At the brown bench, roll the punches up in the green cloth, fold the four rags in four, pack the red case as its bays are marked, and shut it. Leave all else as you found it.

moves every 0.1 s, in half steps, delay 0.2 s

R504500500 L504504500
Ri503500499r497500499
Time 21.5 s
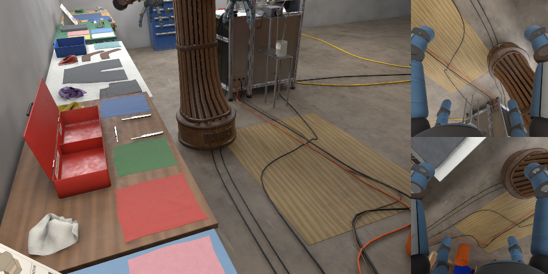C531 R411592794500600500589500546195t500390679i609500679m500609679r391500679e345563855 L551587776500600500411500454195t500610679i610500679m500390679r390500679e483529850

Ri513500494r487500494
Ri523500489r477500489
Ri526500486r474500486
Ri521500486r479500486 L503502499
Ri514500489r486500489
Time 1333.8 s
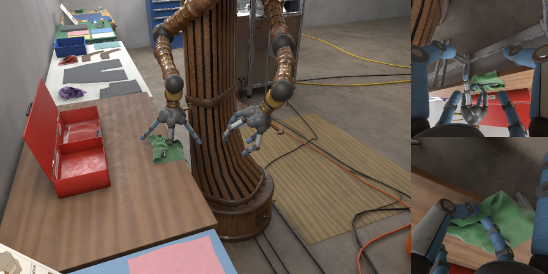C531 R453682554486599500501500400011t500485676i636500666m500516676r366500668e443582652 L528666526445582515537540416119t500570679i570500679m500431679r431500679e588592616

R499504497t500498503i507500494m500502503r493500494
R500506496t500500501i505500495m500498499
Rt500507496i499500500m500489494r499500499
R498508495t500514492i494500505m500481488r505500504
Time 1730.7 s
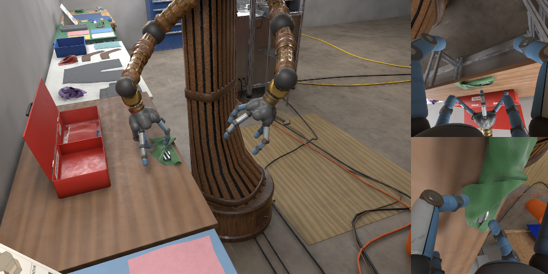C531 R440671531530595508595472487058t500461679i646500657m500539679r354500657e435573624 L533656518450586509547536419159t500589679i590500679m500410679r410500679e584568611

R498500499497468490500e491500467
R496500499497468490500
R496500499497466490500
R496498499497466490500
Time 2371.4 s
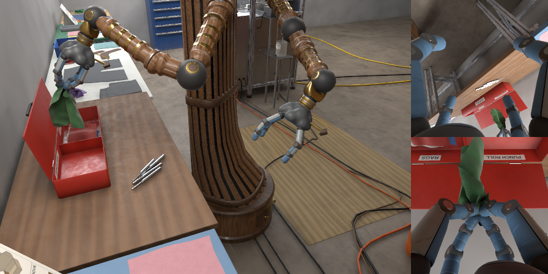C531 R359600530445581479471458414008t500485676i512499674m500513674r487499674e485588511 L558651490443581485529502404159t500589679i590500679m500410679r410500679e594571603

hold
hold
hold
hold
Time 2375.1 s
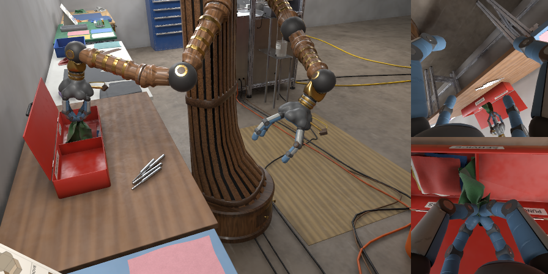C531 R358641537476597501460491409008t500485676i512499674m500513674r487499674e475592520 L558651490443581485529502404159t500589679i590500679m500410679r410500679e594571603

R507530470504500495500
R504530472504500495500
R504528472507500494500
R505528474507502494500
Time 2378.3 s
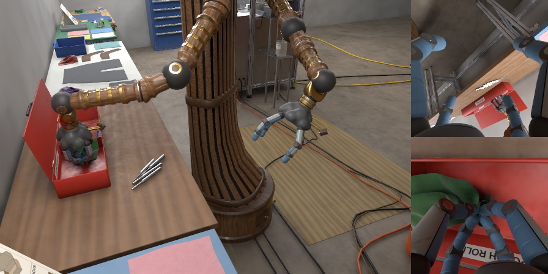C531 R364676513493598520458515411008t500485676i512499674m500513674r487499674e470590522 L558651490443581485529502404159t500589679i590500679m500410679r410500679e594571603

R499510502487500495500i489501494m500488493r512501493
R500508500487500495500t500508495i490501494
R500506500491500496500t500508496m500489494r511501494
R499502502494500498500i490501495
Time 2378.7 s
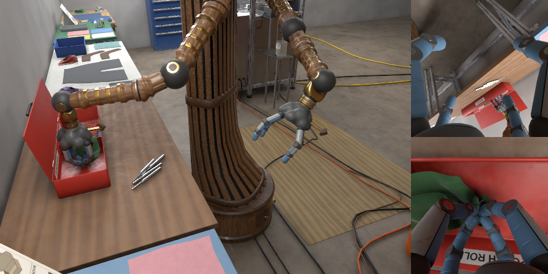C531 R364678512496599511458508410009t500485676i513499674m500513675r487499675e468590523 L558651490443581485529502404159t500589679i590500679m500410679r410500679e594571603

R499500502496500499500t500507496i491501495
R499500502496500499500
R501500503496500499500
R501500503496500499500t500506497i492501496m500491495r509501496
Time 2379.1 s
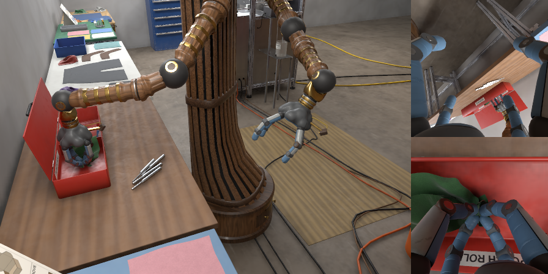C531 R364679512498600507458505409009t500485676i513499674m500514675r487499675e467590523 L558651490443581485529502404159t500589679i590500679m500410679r410500679e594571603

R499500502496500499500t500505498i495501498m500493497r506501497
R499500502496500499500t500504498i496501498m500495497r505501497
R502502501t500501499i499500500m500498499r502501499
R500502500498500499500t500496501i505500502m500504501r496501502
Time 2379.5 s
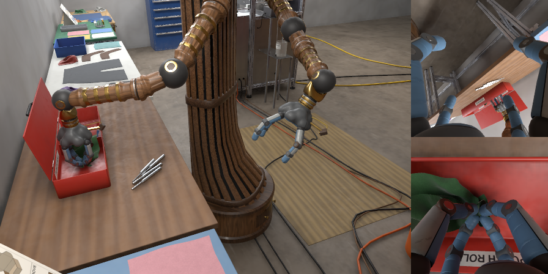C531 R364678512499600504458503409010t500485677i513500675m500514675r487499675e467590523 L558651490443581485529502404159t500589679i590500679m500410679r410500679e594571603

R500502500t500491502i512500504m500510503r489501504
R500500500498500499500t500493502i510500504r490500504
R502500501t500491501i511500502m500511502r486500503
R502500501498502499500t500497501i504500501m500504501r491500502
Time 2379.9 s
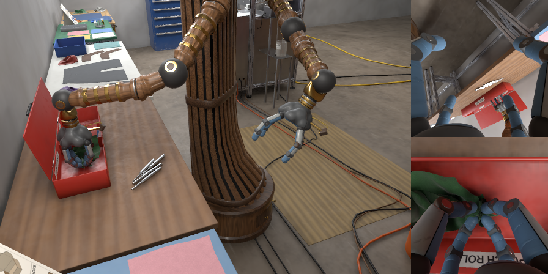C531 R365679511499600503459502409022t500478678i520500678m500520677r481500677e467590523 L558651490443581485529502404159t500589679i590500679m500410679r410500679e594571603

Rt500494500i507500500m500507500r492500500
R499498502498500499500t500497500i503500500m500503500r498500500
R500498500t500493500i507500500m500507500r494500500
R500500500498500499500t500497500i503500500m500503500r498500500
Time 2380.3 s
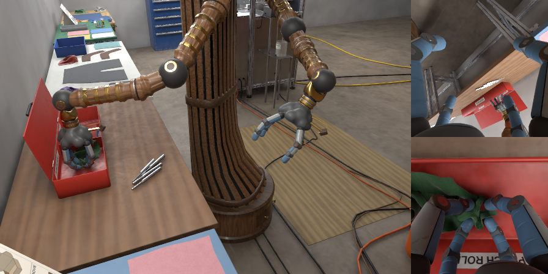C531 R365679510500600502458502409037t500472679i528500679m500528678r470500679e467590523 L558651490443581485529502404159t500589679i590500679m500410679r410500679e594571603

R500500500t500494500i507500500m500506500r494500500
R499500502498500499500t500498500i503500500m500503500r498500500
R500498500t500494500i507500500m500507500r493500500
R502498501498500499500t500497500i503500500m500503500r497500500
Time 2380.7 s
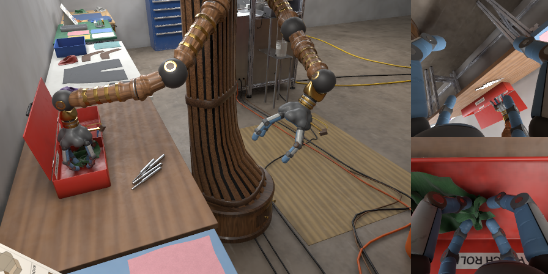C531 R365679510500600501458501409048t500466679i534500679m500533678r466500679e467589523 L558651490443581485529502404159t500589679i590500679m500410679r410500679e594571603

R502500501t500493500i506500500m500506500r494500500
R500500500t500497500i503500500m500503500r497500500
R501500498t500493500i506500500m500506500r494500500
Rt500496500i503500500m500503500r497500500
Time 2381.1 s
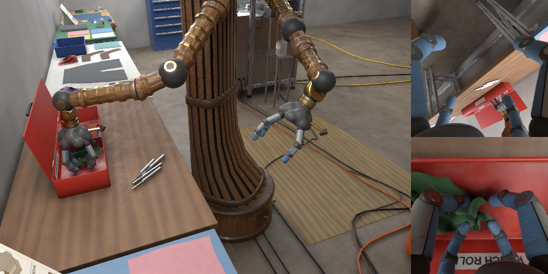C531 R365680509500600500458500409059t500461678i539500679m500539678r461500679e467589523 L558651490443581485529502404159t500589679i590500679m500410679r410500679e594571603

R502498501t500493500i506500500m500506500r494500500
R502498501t500495501i503500500m500504500r497500500
R501500498t500493500i506500500m500506500r494500500
Rt500497500r496500500
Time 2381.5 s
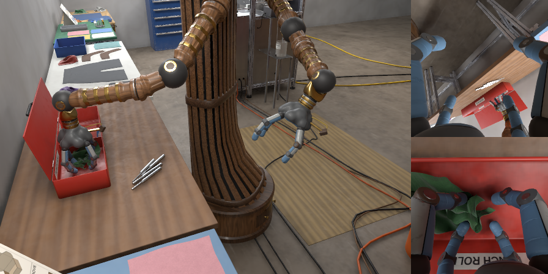C531 R366680509500600500458500409071t500454678i544500679m500544678r456500679e467589523 L558651490443581485529502404159t500589679i590500679m500410679r410500679e594571603

R500498500t500495500i506500500m500505500r494500500
R502498501t500497500
R503498499t500496500i505500500m500505500r494500500
Rr496500500
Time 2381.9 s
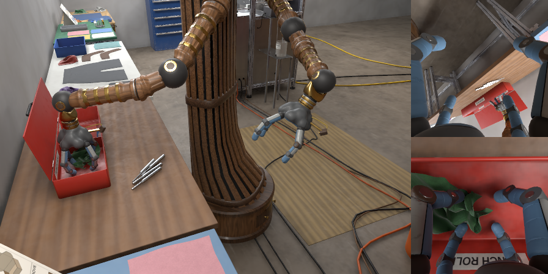C531 R366680508500600500458500409082t500449679i550500679m500550679r450500679e467589523 L558651490443581485529502404159t500589679i590500679m500410679r410500679e594571603

R500500500t500496500i505500500m500505500r495500500
R501500498r497500500
Rt500495500i505500500m500505500r495500500
R500498500t500495500
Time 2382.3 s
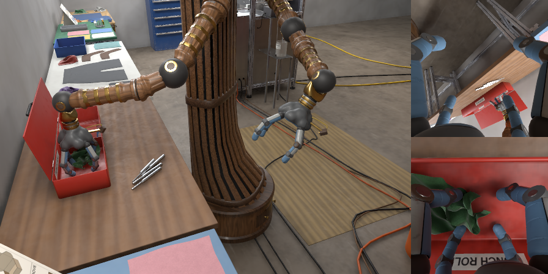C531 R366680507500600500458500409091t500445678i555500679m500555679r445500679e467589523 L558651490443581485529502404159t500589679i590500679m500410679r410500679e594571603

hold
Rt500497501
Rt500499500
Rt500501500
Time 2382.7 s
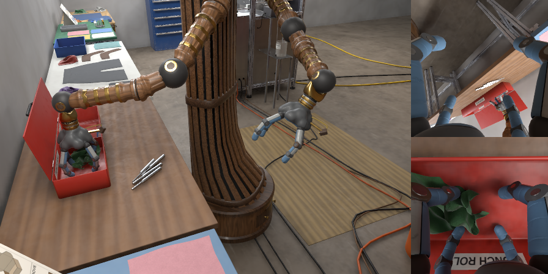C531 R366680507500600500458500409099t500440678i559500679m500559679r441500679e467589523 L558651490443581485529502404159t500589679i590500679m500410679r410500679e594571603

R501496503t500501500
R501482503
R501466503
R499458502
R499458502e503484486
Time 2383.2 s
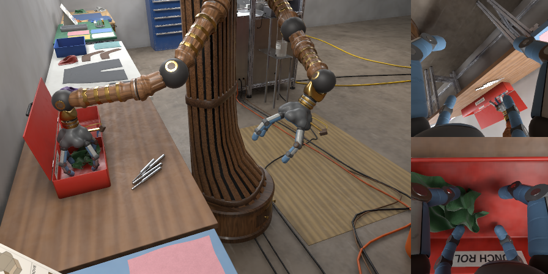C531 R366677507500600500458500409099t500440679i559500679m500559679r441500679e468589522 L558651490443581485529502404159t500589679i590500679m500410679r410500679e594571603

R506456496505500504500e513488481
R509454488510498508500e527494480
R511454483511498511500e529496479
R513454483511500511500
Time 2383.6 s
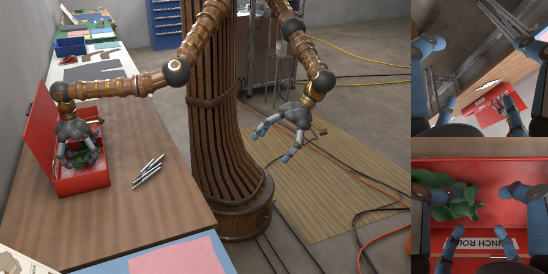C531 R367668506498600502458501409099t500440679i559500679m500559679r441500679e470587519 L558651490443581485529502404159t500589679i590500679m500410679r410500679e594571603

R512454485512500509500
R510454485512500509500
R510454485511500511500
R512456485511500511500
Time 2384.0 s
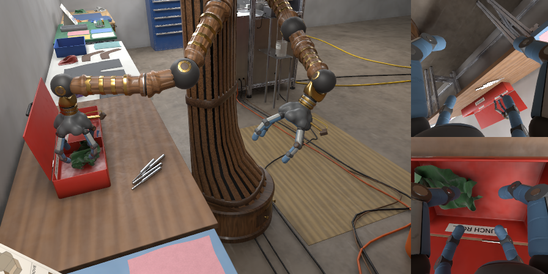C531 R369658502490599511458506409099t500440679i559500679m500559679r441500679e478587514 L558651490443581485529502404159t500589679i590500679m500410679r410500679e594571603

R520464480509498510500
R527472474509498510500
R528478470509498510500
R528478472509498510500
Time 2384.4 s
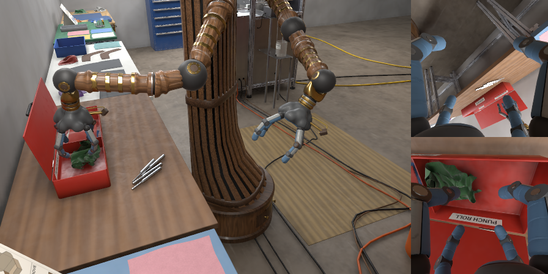C531 R373649497482597518459509409099t500440679i559500679m500559679r441500679e485588512 L558651490443581485529502404159t500589679i590500679m500410679r410500679e594571603

R528478472509498510500
R527478474509498510500e533500491
R516486485506498507500
R505494498501500503500
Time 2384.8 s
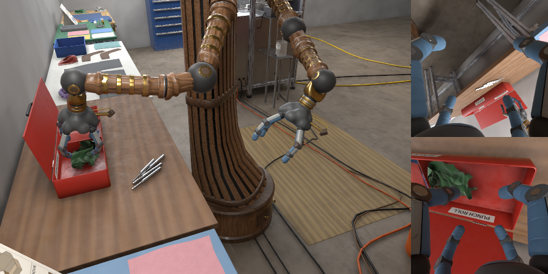C531 R379645491474594524459512410099t500440679i559500679m500559679r441500679e493590510 L558651490443581485529502404159t500589679i590500679m500410679r410500679e594571603

hold
hold
R494502515497500497500t500503500i497500500m500498500r503500500
R489506528495500496500i496500499m500496499r504500499
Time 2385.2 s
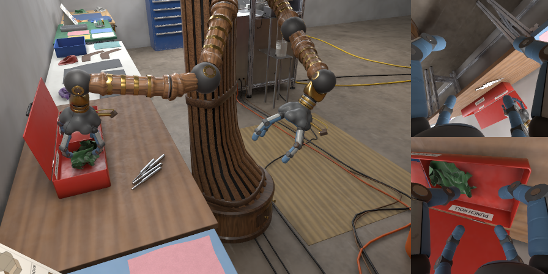C531 R380643489472593525459512410099t500440679i559500679m500559679r441500679e496590509 L558651490443581485529502404159t500589679i590500679m500410679r410500679e594571603

R485508535493500495500t500509498i486500497m500486497r514500497
R485506535494500493500t500504500i496500500m500496500r504500500
R486506533492502493500t500504500i497500501m500497501r503500501
R486506531491502495500t500503501i498500502m500499502r501500502
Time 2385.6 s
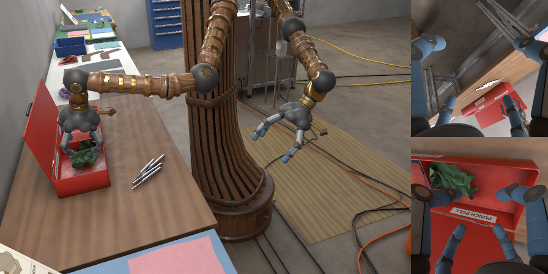C531 R378645494475594522459510409085t500447678i551500677m500551677r449500677e495591510 L558651490443581485529502404159t500589679i590500679m500410679r410500679e594571603

R486506531493500495500t500504501m500497501r503500501
R487506534494500493500t500504500i495500500m500496500r505500500
R487506534494502493500t500505500i494500500m500495500r505500500
R486506533493502495500t500505500i494500500m500493500r505500500
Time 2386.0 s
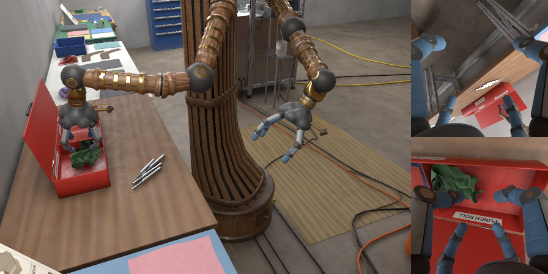C531 R375647500479596517459507409079t500451679i549500679m500550679r451500679e491591512 L558651490443581485529502404159t500589679i590500679m500410679r410500679e594571603

R486508533493500495500t500505500i495500500m500495500r505500500
R486508533493500495500t500505500i494500500m500493500r505500500
R486506533493500495500t500505500i495500500r505500500
R486506533494500493500t500507500i495500500m500493500r507500500e476490502
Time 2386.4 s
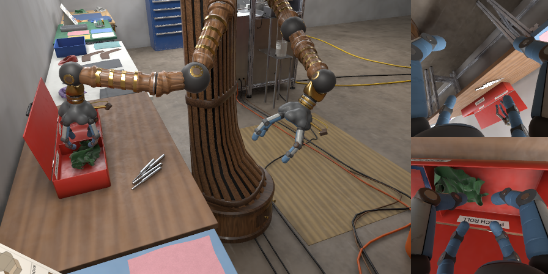C531 R372649507483598513459505409067t500457679i542500679m500543679r457500679e487591513 L558651490443581485529502404159t500589679i590500679m500410679r410500679e594571603

R487506534494500493500t500505500i494500500
R486508533493502495500t500505500i494500500m500495500r505500500
R487518529493502495500t500501499i497500499m500498499r503500499
R490528526493500495500t500507497i490500496m500490496r511500496
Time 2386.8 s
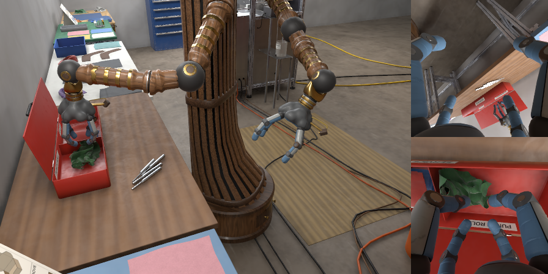C531 R370651514488599508459502409052t500464679i536500679m500536679r464500679e482590514 L558651490443581485529502404159t500589679i590500679m500410679r410500679e594571603

R492532522493500495500t500502500i498500500m500498500r502500500
R492532522495500496500t500503499i495500498m500495498r505500498
R491534524495500496500t500508497i487500495m500488495r512500495
R491534524493500495500t500499500i500501500m500500501r500500501
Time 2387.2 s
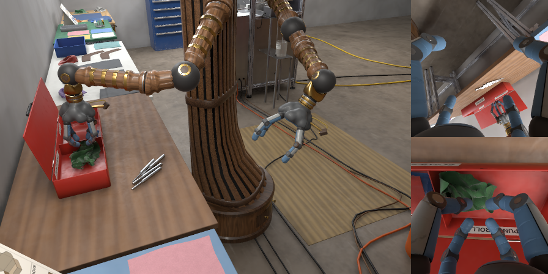C531 R368657518491600503458499409042t500469678i530500678m500531677r470500677e478591517 L558651490443581485529502404159t500589679i590500679m500410679r410500679e594571603

R490532526493500495500t500502500i496500499m500496499r504500499
R492532522493500495500t500495503i510500504m500508504r492500504
R494530515i507500503
R497526507
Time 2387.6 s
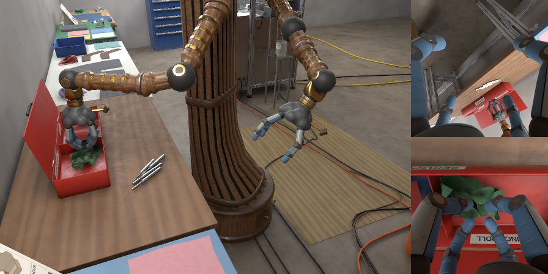C531 R366664523495600499458497409035t500471677i525500676m500526676r475500676e474592521 L558651490443581485529502404159t500589679i590500679m500410679r410500679e594571603

R499526504497500501500e494500504
R500528504496500499500
R499526504r499500500
R499526504498500499500
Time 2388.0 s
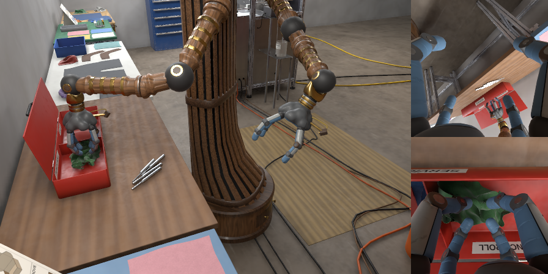C531 R365671524496600497458495409044t500468679i531500679m500531679r469500679e472593523 L558651490443581485529502404159t500589679i590500679m500410679r410500679e594571603

R499526504
R500526504497500501500
R500518504
R499510502498500499500
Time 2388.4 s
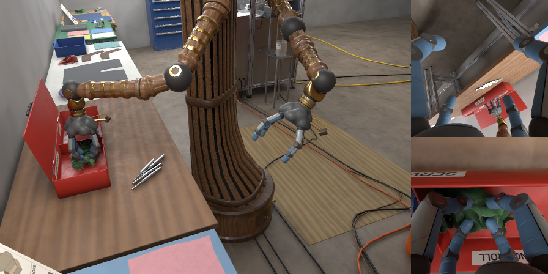C531 R365677524496600496458495409044t500468679i531500679m500532679r468500679e471594525 L558651490443581485529502404159t500589679i590500679m500410679r410500679e594571603

R499506502
R499506504i501500500
hold
R499500502
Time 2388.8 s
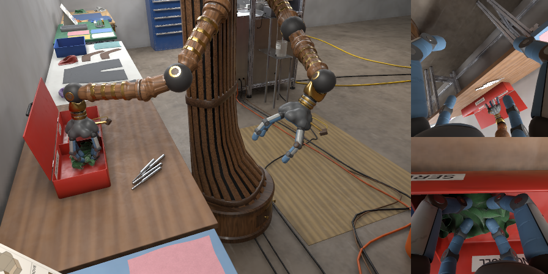C531 R365680524497600495458494409044t500468679i531500679m500532679r468500679e471595526 L558651490443581485529502404159t500589679i590500679m500410679r410500679e594571603

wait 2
R501498496
R504500491t500499500i502500501m500501500r499500500
R505500487i503499501
R505498487i502500500
